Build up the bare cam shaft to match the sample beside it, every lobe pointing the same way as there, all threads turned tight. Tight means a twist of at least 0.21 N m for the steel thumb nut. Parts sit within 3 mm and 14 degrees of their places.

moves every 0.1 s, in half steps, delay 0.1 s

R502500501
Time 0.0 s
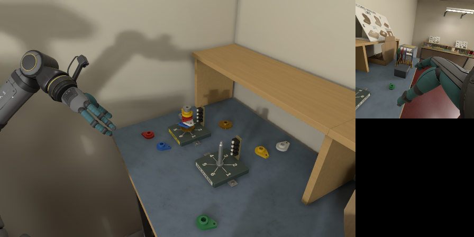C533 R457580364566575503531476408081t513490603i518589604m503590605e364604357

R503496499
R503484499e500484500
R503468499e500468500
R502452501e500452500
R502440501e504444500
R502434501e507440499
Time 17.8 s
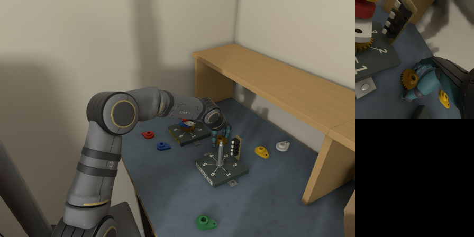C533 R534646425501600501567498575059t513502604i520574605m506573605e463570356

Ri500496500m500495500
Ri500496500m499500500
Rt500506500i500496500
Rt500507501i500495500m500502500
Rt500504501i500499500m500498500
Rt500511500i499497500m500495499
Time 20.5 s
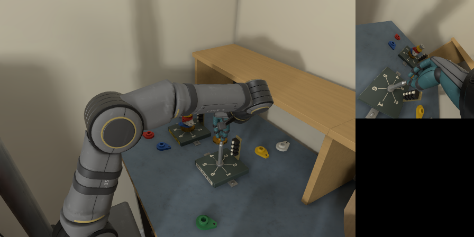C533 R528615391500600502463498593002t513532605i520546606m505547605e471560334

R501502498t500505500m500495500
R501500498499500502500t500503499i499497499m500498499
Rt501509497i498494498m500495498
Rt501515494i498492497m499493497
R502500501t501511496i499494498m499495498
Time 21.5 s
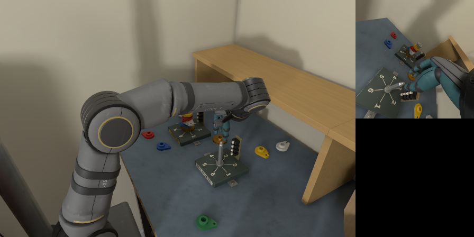C533 R529613395504600506475495597051t513508606i521571608m506571606e468559333

R505494585517562490500i499508498
R505520596515570496500
R506546596513574501500m500501500
R507576590508574508500
R511594576502572512500e498520566
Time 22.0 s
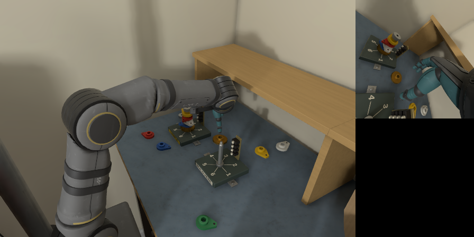C533 R530618415511599511524487596068t513499605i520579606m505579605e463558335

R513600560496568515500
R515596546491560516500
R516578529489548515500
R513560516490534513500
R508538506492522508500
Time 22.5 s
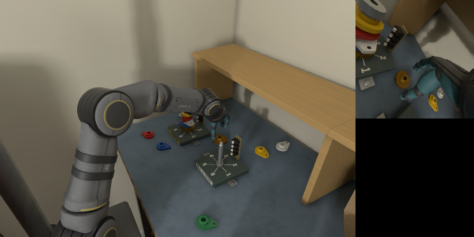C533 R533638424501600502564498577068t513499605i520579606m505579605e463565351

R506522502496512505500
hold
hold
hold
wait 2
R502500501500494500500
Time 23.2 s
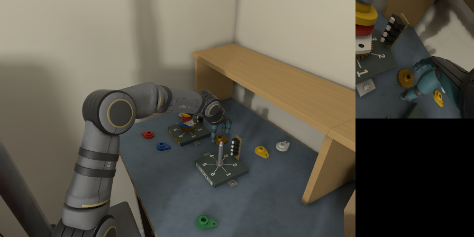C533 R533640424500600500566500575068t513499605i520579606m505579605e463567354

R505504504500488500500
R507510509501478498500
R507514514503472499500
R506518511503474499500
R504520506503482499500
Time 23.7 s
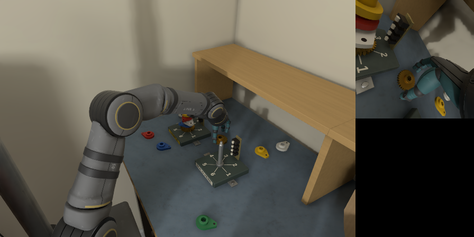C533 R534643427501600501553499585068t513499605i520579606m505579605e468568353

R503520503
R502518501
R500514500
R501510498t500502500i500498500m500497500
R501506498t500504500i500496500m500495500
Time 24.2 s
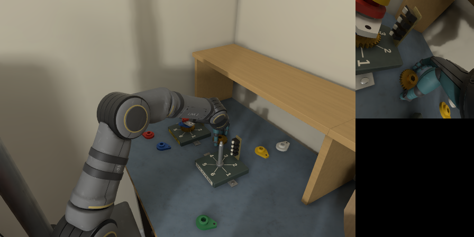C533 R534646427501600502551498586067t513499605i520579606m505579605e470569353

Ri500496500m500495500
Rt500505500i500496500m500495500
Rt500505500i500496500m500495500
Rt500506500i500496500m500495500
Rt500506500i500496500m500495500
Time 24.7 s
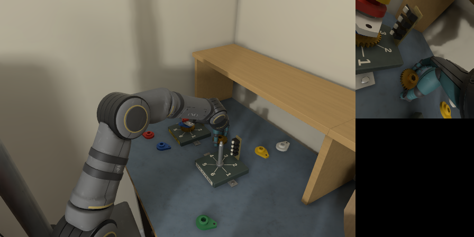C533 R534646427501600502551498586058t513501604i520572605m505572605e470570353

Rt500506500i500496500m500501500
Rt500507500i500495500
Rt500507500i500495500
Ri500501500
Ri499498500m500497500
Rt501512500i499495499m500494499
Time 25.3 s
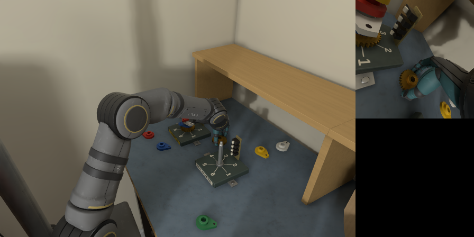C533 R534646427501600501551498586054t513504604i520569606m505572605e470570353

Rt501518499i499491499m500491499
R502502501t501519499
R502500501t501520498i499490499m500494499
R500496500m500494499
R499488497503496497500
R497468492505490493500
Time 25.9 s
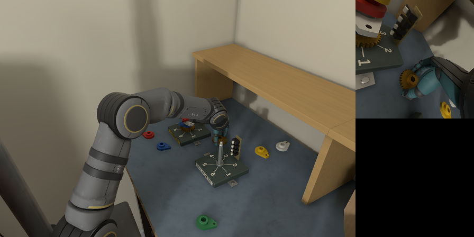C533 R534646427501600502551498586049t512506604i520568605m505568605e470569353

R492446483509482489500
R487422470513470484500
R481402457515458480500
R479390443511448479500
R478388430506442481500
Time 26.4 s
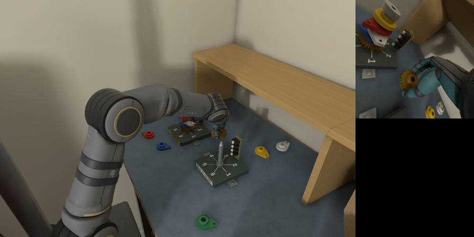C533 R531627419513598512524485596049t512506604i520568605m505568605e468561339

R479400417497438486500
R485416404492436494500
R490444398483438504500
R497470396479440513500
R502496409478450516500
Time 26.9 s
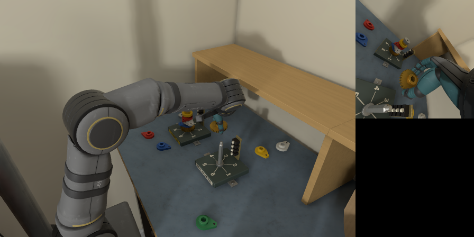C533 R528613401510599511483491598049t512506604i520568605m505568605e466558330

R505510428481460518500
R505514452486474513500
R505510474491484511500
hold
R502502496
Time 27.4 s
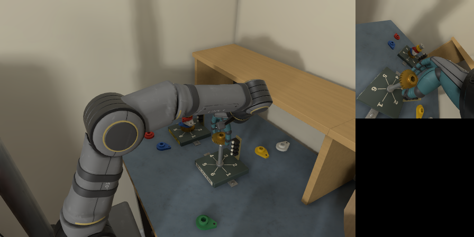C533 R528615391499600502464498593049t512506604i520568605m505568605e472560332

hold
hold
R498500499500502500500
R498504499
R498508499500504500500
R500514500
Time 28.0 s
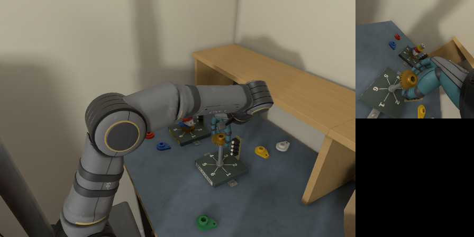C533 R528616391499600502465498594049t512506604i520568605m505568605e472560332

R500518500
R500520500
R501522498e499502508
R501526498
R498536499
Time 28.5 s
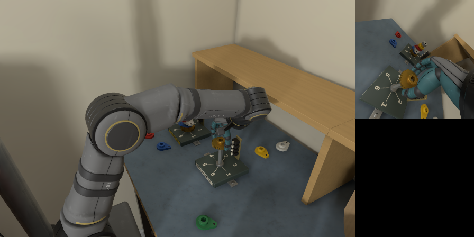C533 R528622391499600502466498594049t512506604i520567605m505568605e472560332

R499548502
R497556501
R499558502
R499556502
R499550502
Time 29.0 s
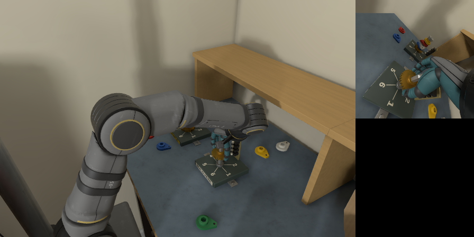C533 R528632391499600502466498594049t512506604i520567605m505567605e474562334

R497538501
R497524501
hold
Rt503519499
hold
